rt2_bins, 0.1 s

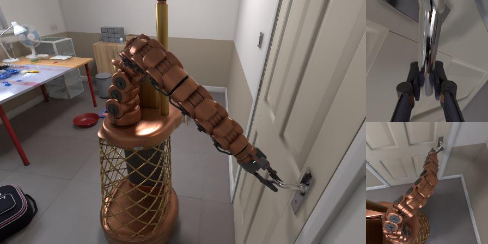R 411 651 955, 20 76 -62, 55 -61 -57, 15. Camera 899 419 1447, -85 -12 -52, -15 99 3

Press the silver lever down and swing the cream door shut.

0 128 131 127 128 128 128 253
